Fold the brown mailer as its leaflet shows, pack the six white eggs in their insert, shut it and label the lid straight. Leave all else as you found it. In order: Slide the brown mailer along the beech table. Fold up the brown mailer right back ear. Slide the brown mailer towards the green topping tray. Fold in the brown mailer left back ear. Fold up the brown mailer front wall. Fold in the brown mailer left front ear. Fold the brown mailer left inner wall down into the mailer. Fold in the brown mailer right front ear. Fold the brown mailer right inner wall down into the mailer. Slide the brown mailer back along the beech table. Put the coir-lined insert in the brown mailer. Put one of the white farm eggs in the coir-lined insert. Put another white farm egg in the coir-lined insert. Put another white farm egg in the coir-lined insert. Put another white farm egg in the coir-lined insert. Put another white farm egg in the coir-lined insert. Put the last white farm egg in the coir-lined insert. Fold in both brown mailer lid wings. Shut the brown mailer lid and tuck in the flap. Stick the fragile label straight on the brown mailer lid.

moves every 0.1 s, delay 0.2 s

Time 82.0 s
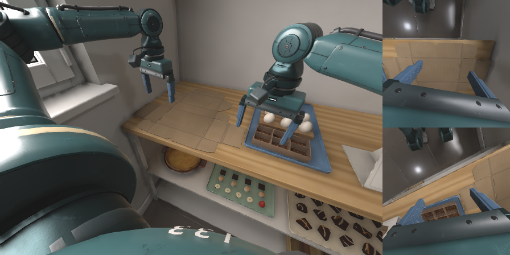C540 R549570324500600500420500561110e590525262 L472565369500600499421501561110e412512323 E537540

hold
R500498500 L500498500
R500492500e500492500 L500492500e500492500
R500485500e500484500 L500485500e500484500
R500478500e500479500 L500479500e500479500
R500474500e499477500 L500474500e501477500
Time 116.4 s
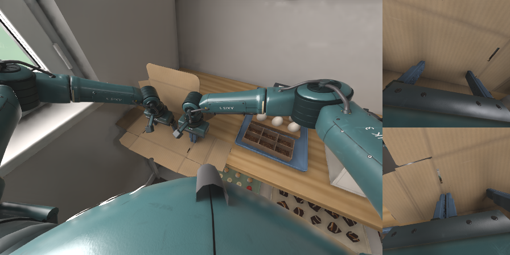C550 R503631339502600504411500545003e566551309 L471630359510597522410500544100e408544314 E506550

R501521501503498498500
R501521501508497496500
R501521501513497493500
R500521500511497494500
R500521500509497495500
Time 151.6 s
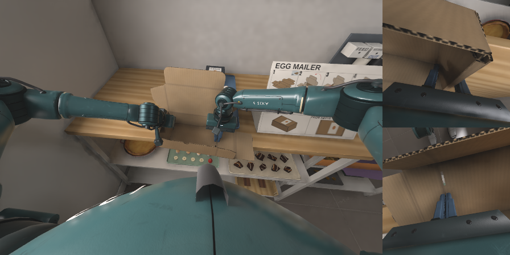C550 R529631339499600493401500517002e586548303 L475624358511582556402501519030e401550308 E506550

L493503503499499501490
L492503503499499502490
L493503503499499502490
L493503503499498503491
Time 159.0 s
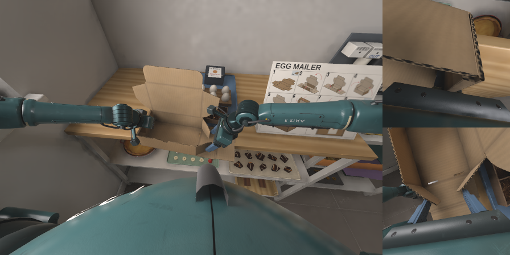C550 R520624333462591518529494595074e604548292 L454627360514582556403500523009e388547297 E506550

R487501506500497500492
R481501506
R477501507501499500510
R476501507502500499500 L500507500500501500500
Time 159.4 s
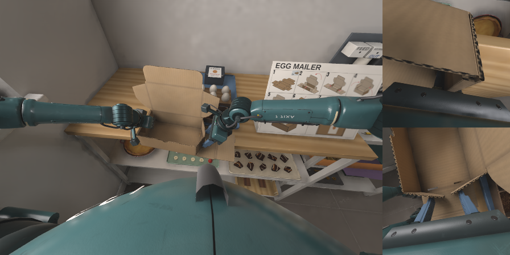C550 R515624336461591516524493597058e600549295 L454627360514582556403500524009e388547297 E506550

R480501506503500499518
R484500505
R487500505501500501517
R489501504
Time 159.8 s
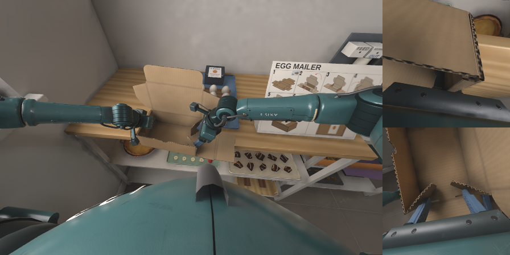C550 R506624338462591519524490597080e592550300 L454627360514582556403500525009e388547297 E506550

R492501503500500500517
R493500502
R494500503
hold
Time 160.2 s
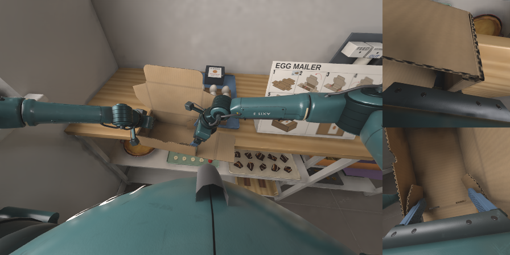C550 R502624340462591519524490597106e588551301 L454627360514582556403500525009e388547297 E506550

hold
hold
R514501495499500501490
R529500491499500501490
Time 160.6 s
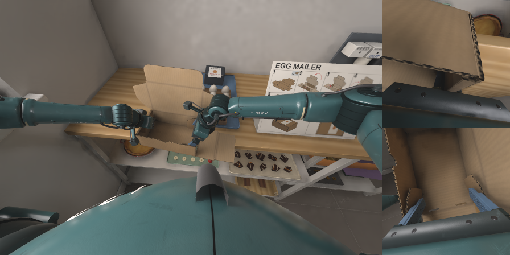C550 R501624340462590519524490597106e587551302 L454627360514582556403500525009e388547297 E506550

R537501490498500500500
R536500489498500501514
R535497480501500507500e542497471
R534493470504499513500
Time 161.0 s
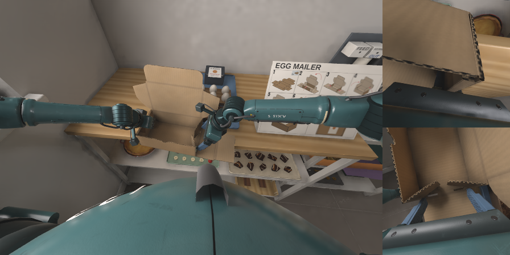C550 R513624336461590517524492597096e596550297 L454627360514582556403500525009e387547297 E506550

R533491466506499515500
R532492466507499515500
R528497466506499514500
R524505465505499514500
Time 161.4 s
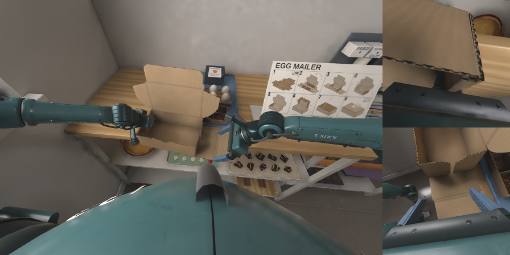C550 R527620323445580523525489596110e617550280 L454627360514582556403500525009e387547297 E506550

R518517464504499512500
R513526465504500509500
R508526471503500507500
R505522477502499506500
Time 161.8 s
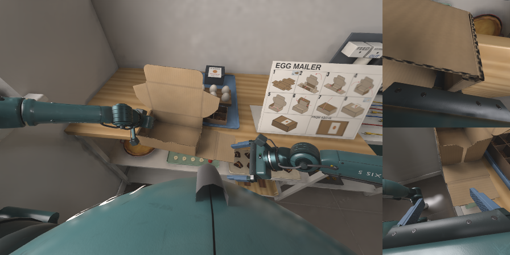C550 R537624307431566528526486596110e630552257 L454627360514582556403500525009e388547297 E506550

R505520480502499505500
R500524488502499504500
R493529500
R488524509501500501500
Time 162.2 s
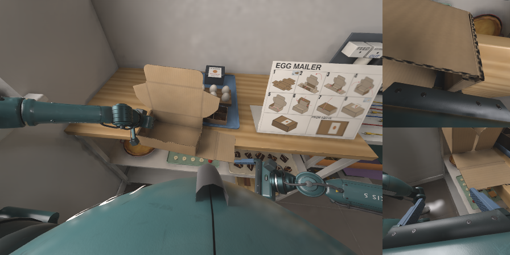C550 R540634297425559531527485595110e631557247 L454627360514582556403500525009e388547297 E506550

R489512513
R493504511500500500500
hold
hold
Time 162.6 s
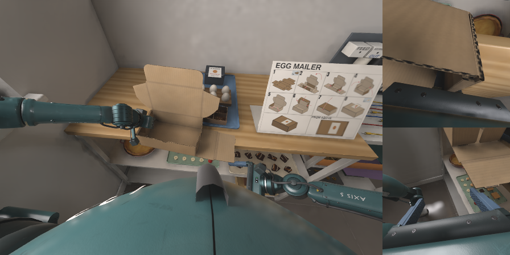C550 R535642301424557531527484595110e628567249 L454627360514582556403500525009e388547297 E506550

hold
R500497501
R499484501
R498471501501500499500
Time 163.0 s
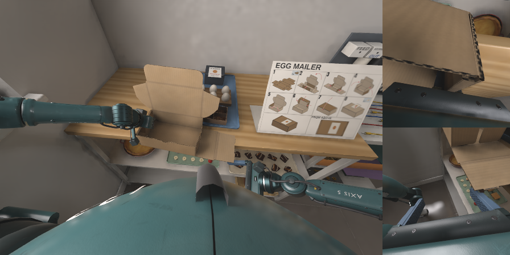C550 R535642301424557531527485595110e627567250 L454627360514582556403500525009e388547297 E506550

R496470502
R494476503501499499500
R494480503
R493480503500499498500
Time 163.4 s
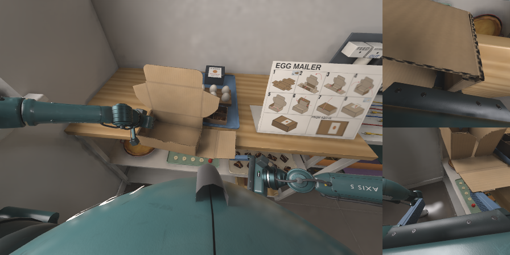C550 R534631302424557532527483595110e629556256 L454627360514582556403500525009e388547297 E506550

R489475504501499498500e488462530
R486472507501499497500e487465523
R480472509501499497500e484473523
R474475511501499498500e481476526
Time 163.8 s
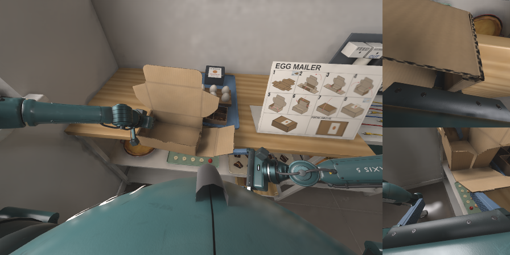C550 R531621303426559532526481595110e626541268 L454628360515582556403500525009e388548297 E506550

R470480515501498500500
R468486518501498502500
R468492521501499503500
R468496521501499502500
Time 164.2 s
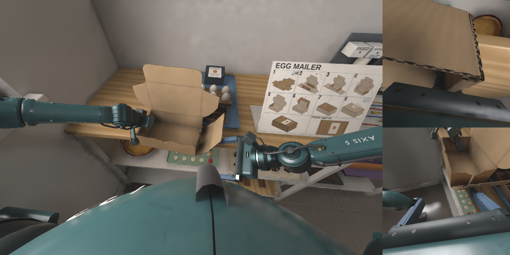C550 R520611308426560532524480595110e618530279 L454627360514582556403500525009e388547297 E506550

R470500520501499502500
R472503517
R479504513501500501500
R485504508501500500500
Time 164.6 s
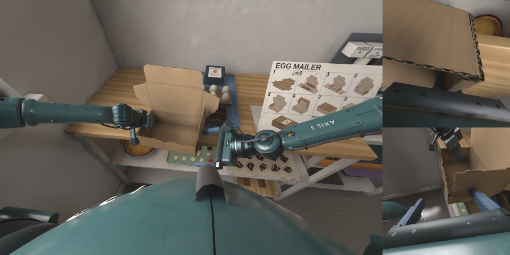C550 R506610317424557531524479595110e607530290 L454627360514582556403500525009e388547297 E506550

R487505505497500497500
R488504505494501494500
R491503504495500496500
hold
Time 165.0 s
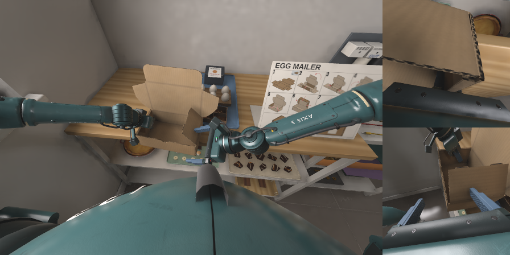C550 R500611320426560531525481595110e598530296 L453627361513582556403499524009e387547297 E506550

hold
R498502501
hold
Re505507499
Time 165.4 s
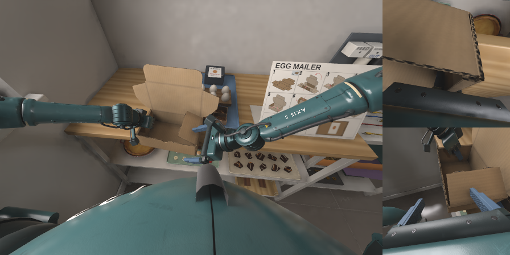C550 R499611321428562530525483595110e593526298 L453627361513582556403499524009e388547297 E506550

Re510513497
Re511516496
Re510516496
Re512516495
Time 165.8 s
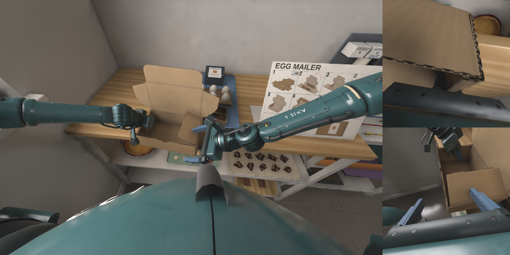C550 R499612321428562530525482595110e595529298 L453627361514582556403499524009e388547297 E506550

Re510517495
R499502500e509516495
Re511518494
Re511519493
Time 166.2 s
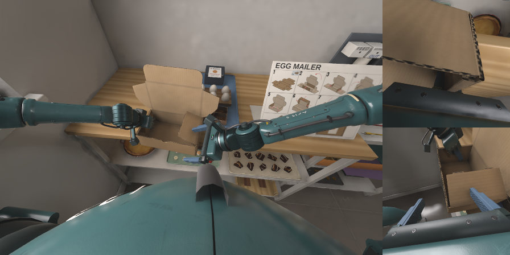C550 R499611321428562530524482595110e600535295 L453627361514582556403499524009e388547297 E506550

Re508521493
Re509521492
Re508524491
R497503501498500496500e498511500
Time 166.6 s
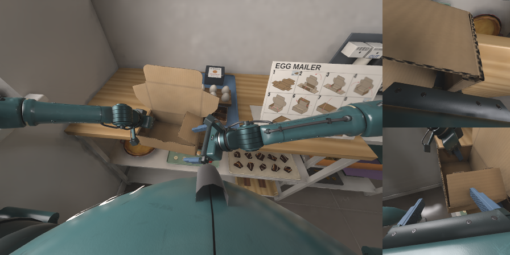C550 R499612321428562530524482595110e605544292 L453627361514582556403499524009e388547297 E506550

R492504502494501488500e481489516
R489505503492502482500
R489507502492502480500
R491509502491502479500
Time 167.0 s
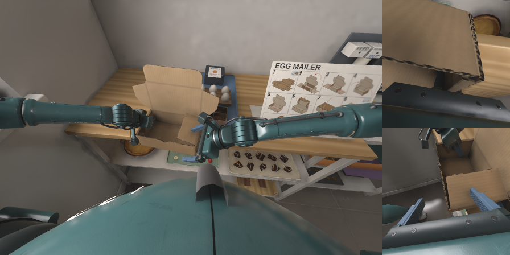C550 R497612321436571528524484596110e603547293 L453627361513582556403499524009e388547297 E506550

R492511502491502479500
R493513502492502480500
R496514501492502480500
R498515500491502481500
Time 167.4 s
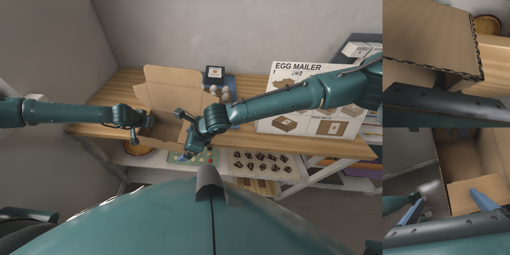C550 R493615322462590521524488596110e585535303 L454627361514582556403500524009e388547297 E506550

R500516500492502482500
R503517499493501483500
R506517499495501485500
R507513499497501489500
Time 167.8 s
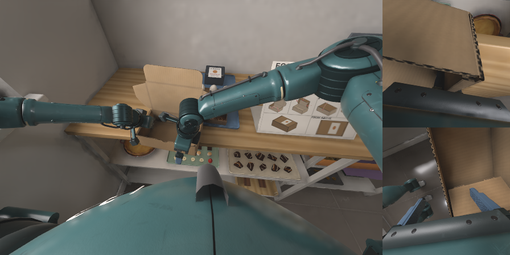C550 R493621322489599511524492597110e567533308 L454627361514582556403500524009e388547297 E506550

R504507499498501495500
hold
hold
R501487501500503500500
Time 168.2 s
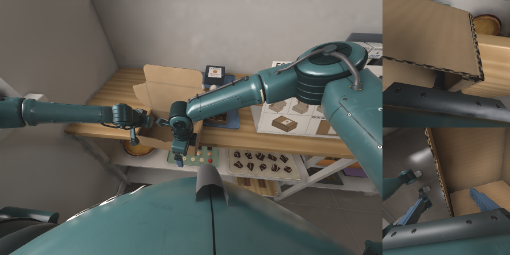C550 R494626322502600507524493597110e559535308 L454627361514582556403500524009e388547297 E506550

R502474501500505501500
R503468500501507502500
R504465499501508502500e511476496
R507460496501510502500e513472494
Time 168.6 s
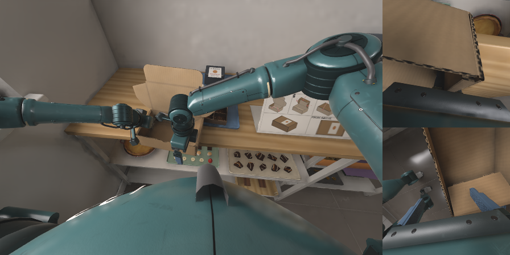C550 R495618322501600507528493596110e561532308 L454627361514582556403500525009e388547297 E506550

R512456494501511502500e522470491
R521461493501512503500e529474489
R529470493501512503500e535479487
R539480494501511502500e542485484
